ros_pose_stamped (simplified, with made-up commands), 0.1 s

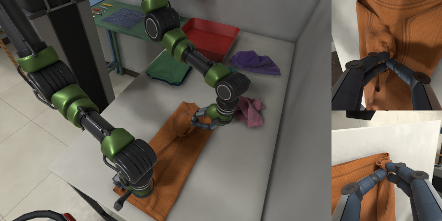R 484 -268 31, -58 -11 -81, -80 -8 59, 0, tips 0 -9 145, 12 6 146, -12 6 146. L 538 81 38, -60 -11 -79, 79 8 -61, 0, tips 0 7 145, 12 -5 147, -12 -6 147. Base. Camera 734 -367 659, -41 51 -76, 78 62 0
right_pose: {position: {x: 0.4836, y: -0.2682, z: 0.0311}, orientation: {x: 0.711, y: -0.631, z: -0.191, w: 0.245}}
right_gripper: {position: 0.0000}
right_thumb: {thumb_x: 0.0000, thumb_y: -0.0091, thumb_z: 0.1447}
right_index: {index_x: 0.0115, index_y: 0.0055, index_z: 0.1463}
right_middle: {middle_x: -0.0115, middle_y: 0.0061, middle_z: 0.1462}
left_pose: {position: {x: 0.5382, y: 0.0813, z: 0.0378}, orientation: {x: -0.628, y: -0.708, z: 0.256, w: 0.198}}
left_gripper: {position: 0.0000}
left_thumb: {thumb_x: 0.0000, thumb_y: 0.0073, thumb_z: 0.1453}
left_index: {index_x: 0.0115, index_y: -0.0052, index_z: 0.1467}
left_middle: {middle_x: -0.0115, middle_y: -0.0064, middle_z: 0.1466}
base: {forward: 0.0000, left: 0.0000, turn_left: 0.000}

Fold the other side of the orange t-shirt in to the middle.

right_pose: {position: {x: 0.4855, y: -0.2680, z: 0.0324}, orientation: {x: 0.719, y: -0.639, z: -0.167, w: 0.215}}
right_gripper: {position: 0.0252}
right_thumb: {thumb_x: 0.0000, thumb_y: -0.0225, thumb_z: 0.1453}
right_index: {index_x: 0.0115, index_y: 0.0214, index_z: 0.1464}
right_middle: {middle_x: -0.0115, middle_y: 0.0220, middle_z: 0.1463}
left_pose: {position: {x: 0.5396, y: 0.0816, z: 0.0393}, orientation: {x: -0.635, y: -0.717, z: 0.226, w: 0.176}}
left_gripper: {position: 0.0254}
left_thumb: {thumb_x: 0.0000, thumb_y: 0.0233, thumb_z: 0.1453}
left_index: {index_x: 0.0115, index_y: -0.0221, index_z: 0.1468}
left_middle: {middle_x: -0.0115, middle_y: -0.0218, middle_z: 0.1466}
base: {forward: 0.0001, left: 0.0000, turn_left: 0.000}
